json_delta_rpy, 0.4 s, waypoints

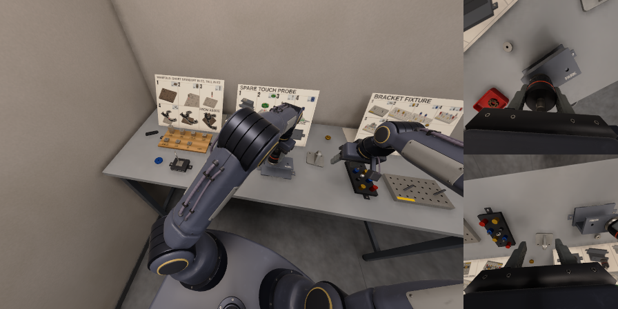R 527 -240 191, 33 6 -94, -16 99 0, 59. L 530 8 120, 0 1 -100, -47 -88 -1, 52. Base. Camera 45 27 666, 59 23 -77, 37 -93 0

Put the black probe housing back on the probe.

{"right": {"position": {"x": -0.3, "y": 0.3, "z": 0.0}}, "left": {"position": {"x": -0.1, "y": -0.2, "z": -3.8}, "grip": 0.38}}
